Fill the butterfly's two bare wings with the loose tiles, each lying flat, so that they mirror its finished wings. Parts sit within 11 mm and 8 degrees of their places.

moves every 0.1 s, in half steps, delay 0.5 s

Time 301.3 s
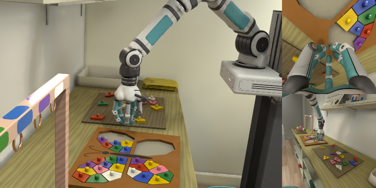C517 R493621569499600499403499523022t500481646i518494647m511515647r489515647l482494647e563489598

R491498603
R491498603501498498500
R491498603
R491498603
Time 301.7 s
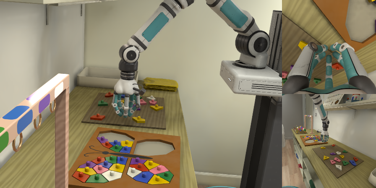C517 R491621589499600499403499523022t500481646i518494647m511515647r489515647l482494647e562486609

R491498603
R491498603
R493502600
R493506595
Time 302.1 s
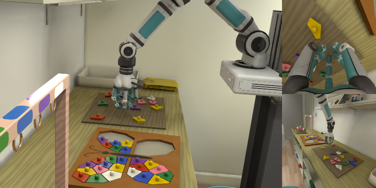C517 R489621611500600499402500522022t500481646i518494647m511515647r489515647l482494647e561486619

R495510578
R497518549
R499518522
R500508507
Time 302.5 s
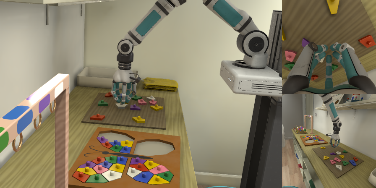C517 R487621633500600499402500522022t500481646i518494647m511515647r489515647l482494647e560488630

hold
hold
hold
R500498500
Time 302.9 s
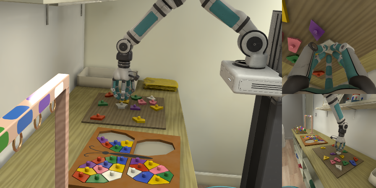C517 R486625647500600499402501522022t500481646i518494647m511515647r489515647l482494647e558491636

R500500500t500501500i498501500m499499500r501499500l502501500
R502516501500498500500t500504500i495502500m497496500r503496500l505502500
R502530501i495502500
R502526501t500504501i494502500m497496500r503496500l505502500
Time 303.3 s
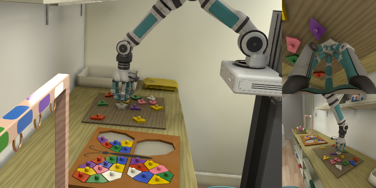C517 R486625647500600500402500522022t500481646i518494647m511515647r489515647l482494647e558491636

R500512500t500505501i494502500m497496500r503496500l505502500
R502504501t500505500i494502499m497496500r503496500l503501500
Rt500502499i497501498m499498499r501498499l503501499
R502502501t500506496i490503494m495493495r505493495l510503494
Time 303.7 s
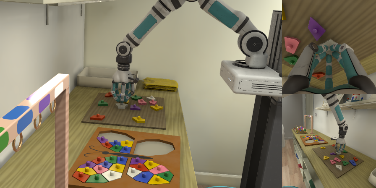C517 R485629647500600500402500521016t500484646i515495647m510513647r491513647l486496647e556493636

Rt500511493i484505489m491487490r509487490l516505489
Rt500514491i480506486m488484487r512484487l520506486
R502496501t500513492i480506487m489485488l519506487
R502478501499506502500
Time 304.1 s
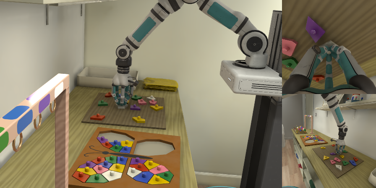C517 R485630647500600500402500521011t500487648i513496648m508511648r492511648l487496648e555494636

R502458497499514502500t500512493i481506488l518506488
R505444468500524500500r511485488
R509442436500530500500
R511460409500530500500
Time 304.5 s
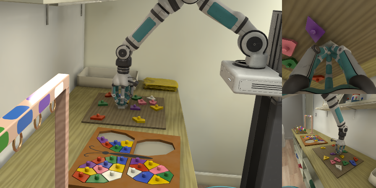C517 R485630647500600500402500521008t500488646i512496647m507510646r493510646l488497647e555494636

R512482399500532500500
R513494394500532500500
R512496396500532500500
R513498397498532499500
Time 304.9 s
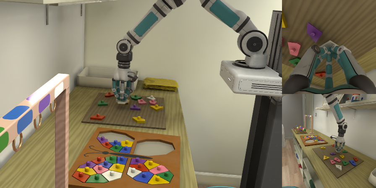C517 R486620641499600499407500537008t500488646i512496647m507510646r493510646l488497647e560487632

R513498397498532499500
R513498397500532500500
R513498397500532500500
R514498395497532501500
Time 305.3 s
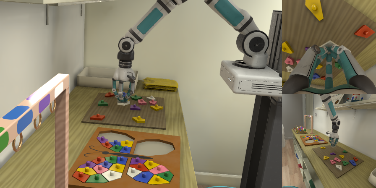C517 R488618618499600500418499557008t500488646i512496647m507510646r493510646l488497647e562484621

R512498396497532501500
R512498396500532500500
R513498397500532500500
R513498397499532502500
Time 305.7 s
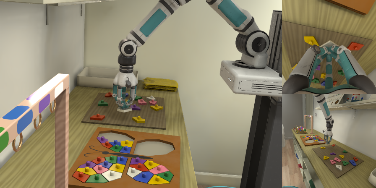C517 R491618595500600501434499575008t500488646i512496647m507510646r493510646l488497647e563485610

R512502399497532501500
R512514408498532499500
R511528421500530500500
R508534449499524502500m488486489r510484488l519505488
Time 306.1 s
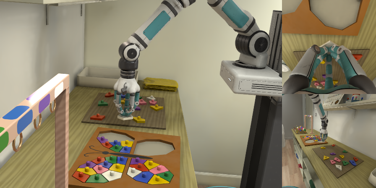C517 R493618572500600501454499589008t500488646i512496647m507510646r493510646l488497647e564487599

R505532480497518501500
R502518497497510501500
hold
hold
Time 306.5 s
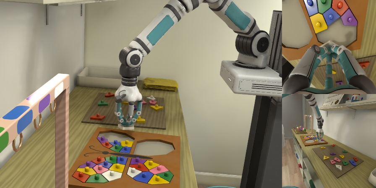C517 R495623550500600501478499598008t500488646i512496647m507510646r493510646l488497647e564494589

R501496503500500500500
hold
R502498504500502500500
R502500504500506500500
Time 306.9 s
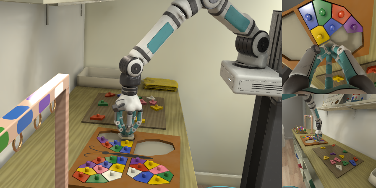C517 R495627548500600500484500599008t500488646i512496647m507510646r493510646l488496647e563497587

R502504504501508498500
R501508503
R502508501500502500500
R502508501
R504508500
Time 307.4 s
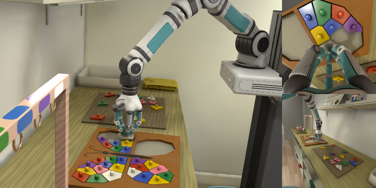C517 R495627549500600500486500599008t500488646i512496647m507510646r493510646l488496647e563497587

R504506500
R504504500
R503502502500502500500
hold
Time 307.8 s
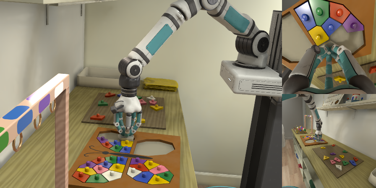C517 R495629549501600501489499599008t500488646i512496647m507510646r493510646l488496647e562499586

hold
Rt500509495i485505491m491489492r508488492l514505491
Rt500503498i495502497m497496497r503496497l505502497
Rt500499500i501500500m500501500r499500500l499500500
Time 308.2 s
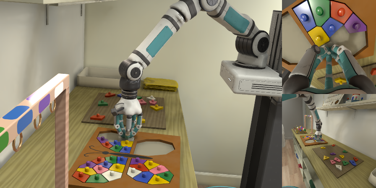C517 R496631549501600501489499599008t500488646i512496647m507510646r493510646l488496647e561499586

hold
Rt500499500m500501500r500500499
Ri501500499m500500499r500501499l500500499
Rt500497499i503499499m502502499r499502499l498499499
Rt500495499i506498499m503504499r497505499l494498499
Rt500496500i505498500m503504500r497504500
Rl497499501
R502494501500498500500i501500501r499501501
R502476501500496500500
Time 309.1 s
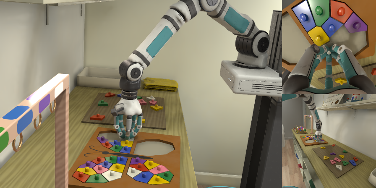C517 R496631549501600501490499599014t500485647i514496647m509512646r491512646l486496647e561499586

R504456509500492500500i499500500
R512452544499490502500
R521462584499490502500
R527478606500490500500
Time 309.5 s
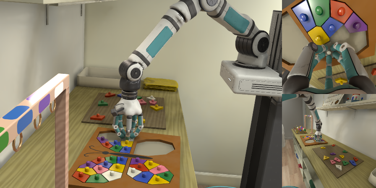C517 R496630549501600501489499599022t500481646i519494647m511515646r489516646l481494647e561499586

R528490611501490498500
R530496612501492498500
R530498612500492500500
R530498612500490500500
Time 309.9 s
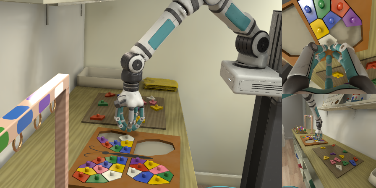C517 R499621560500600500482500598023t500481647i518494647m511516646r489516647l482494647e565490592

R528498611500490500500
R528498611500490500500
R528498611500490500500
R529498614503490499500
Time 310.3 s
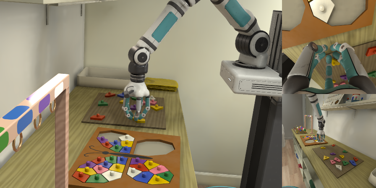C517 R505621584500600500475500597023t500481647i518494647m511516646r489516647l482494647e568482604

R529498614503490499500
R528498611500492500500
R528498611500492500500
R528498611502490501500
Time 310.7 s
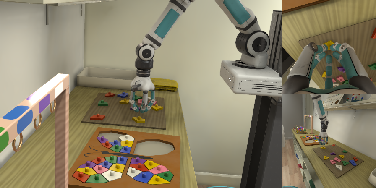C517 R511621608500600499468501595023t500481647i518494647m511516646r489516647l482494647e570477615

R528498611502490501500
R528500611500490500500
R528500611501490498500
R526504603503490499500
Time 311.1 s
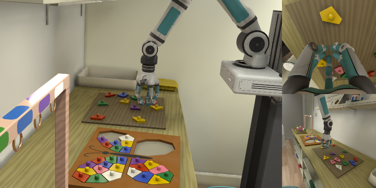C517 R516621629500600499462501593023t500481647i518494647m511516646r489516647l482494647e573474627

R523508589502490501500
R518516561500492500500
R511520534500492500500
R504514514
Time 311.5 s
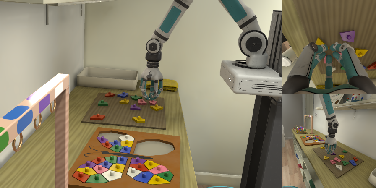C517 R522621656500600499454501589023t500481647i518494647m511516646r489516647l482494647e576473639

hold
hold
hold
hold
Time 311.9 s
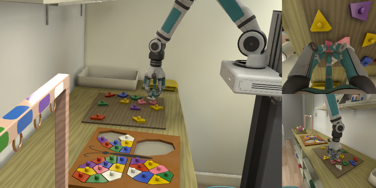C517 R525624667500600499449501586023t500481647i518494647m511516646r489516647l482494647e576476647

hold
R501500498
hold
hold
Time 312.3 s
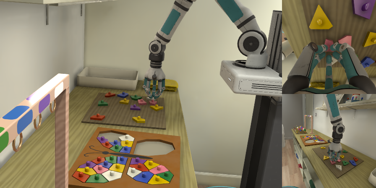C517 R525625668500600499449500586023t500481647i518494647m511516646r489516647l482494647e575476647

hold
R503514499502498501500t500503500i496501500m498498501r502497500l504501500
R503530499t500505500i495502500m497497500r503496500l506502500
R503528499t500505500i495502500m497496500r503496500
R502514501t500505500i494502500m497495500r503496500l506502499
R502504501500500500500t500505500i494502499m497496500r503496500l506502499
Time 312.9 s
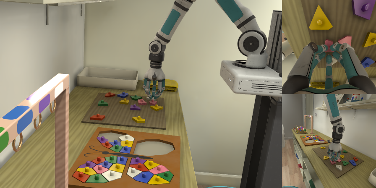C517 R525625668500600500449500586023t500481647i518494647m511516646r489516647l482494647e575476647

Rt500501500i499500499m498497500r503495500l501500499
Rt500504497i492502495m496494496r504494496l508502495
Rt500509494i486505491m492489491r508489491l514504491
Rt500514491i480507487m489485487r511485487l519506487
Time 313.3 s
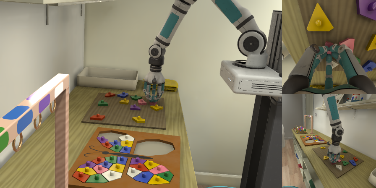C517 R525630667500600500448500585013t500486647i513496647m509512647r491512647l487496647e572479648

R503496499t500513492l518506488
R503478499500506500500t500512493i482506488m490486489r510486489
R499456495500514500500
R489442466500518500500
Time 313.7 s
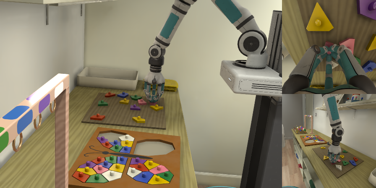C517 R525631668500600500448500585010t500487646i512496647m508510647r493510647l488496647e572479648

R479442432500520500500
R471462407500520500500
R468484396500520500500
R465496392500518500500
